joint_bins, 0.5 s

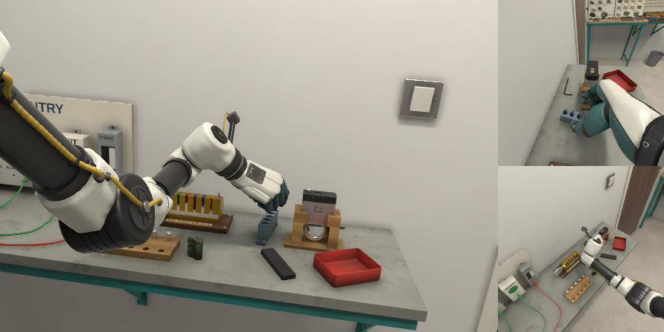R joints 29 21 61 -28 -68 120, 571 -543 87, 59 -19 -79, -31 -95 0, 26, tips 15 18 125, 15 75 125, 6 44 74, -10 40 66, -22 39 60. Torso joints 432. Base. Camera -321 -466 441, 96 -3 -29, -1 -100 7

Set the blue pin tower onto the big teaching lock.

128 128 120 126 135 132 70 128 128 128 128 128 128 128 128 128 128 128 128 128 128 128 128 128 128 128
